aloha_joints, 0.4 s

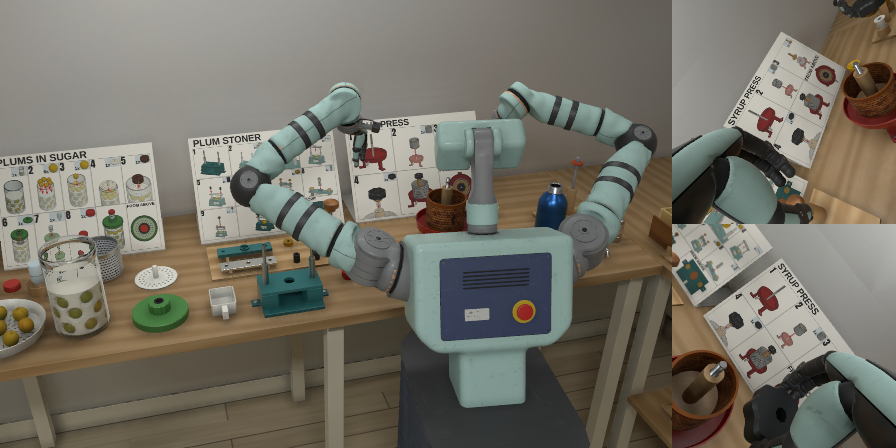R joints 136 75 -80 109 -109 88 -159, 543 -125 275, 0 0 -100, 94 35 0, 46, tips 12 9 105, 18 68 105, 3 68 105. L joints 120 89 -53 115 138 -108 73, 479 213 306, -2 1 -100, -93 37 3, 27, tips 13 -20 104, 18 -60 106, 4 -60 105. Torso joints 100. Base. Camera -1122 438 1011, 87 -9 -48, -11 -99 0
[2.100, 1.555, -0.921, 2.009, 2.415, -1.883, 1.282, 0.34, 0.013, -0.020, 0.104, 0.018, -0.060, 0.106, 0.004, -0.060, 0.105, 2.367, 1.301, -1.395, 1.894, -1.908, 1.543, -2.776, 0.57, 0.012, 0.009, 0.105, 0.018, 0.068, 0.105, 0.003, 0.068, 0.105, 0.100, 0.000, 0.000, 0.000]

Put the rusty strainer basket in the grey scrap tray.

[2.155, 1.218, -1.023, 1.865, 2.278, -1.890, 1.414, 0.23, 0.013, -0.025, 0.104, 0.018, -0.054, 0.105, 0.004, -0.055, 0.105, 2.424, 1.568, -1.429, 2.003, -1.988, 1.721, -2.771, 0.39, 0.014, 0.030, 0.101, 0.017, 0.053, 0.103, 0.003, 0.060, 0.104, 0.100, 0.000, 0.000, 0.000]
